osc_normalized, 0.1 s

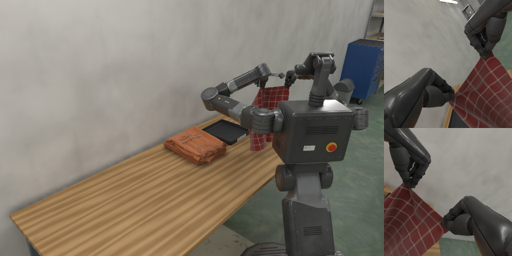R 488 -83 455, 43 10 -90, 84 32 43, 0, tips 14 48 123, 24 48 125, 3 51 126, -13 47 121, -28 49 109. L 488 67 453, 42 -10 -90, -84 34 -43, 0, tips 16 -43 125, 22 -53 127, 4 -50 126, -13 -47 121, -28 -49 109. Base. Camera -1167 676 992, 90 -10 -43, -11 -99 2

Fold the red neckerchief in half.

[0.000, 0.000, 0.000, 0.000, 0.000, 0.000, 0.99, 0.000, 0.000, 0.000, 0.000, 0.000, 0.000, 0.000, 0.000, 0.000, 0.000, 0.000, 0.000, 0.000, 0.000, 0.000, 0.000, 0.000, 0.000, 0.000, 0.000, 0.000, 1.00, 0.000, 0.000, 0.000, 0.000, 0.000, 0.000, 0.000, 0.000, 0.000, 0.000, 0.000, 0.000, 0.000, 0.000, 0.000, 0.000, 0.000, 0.000]
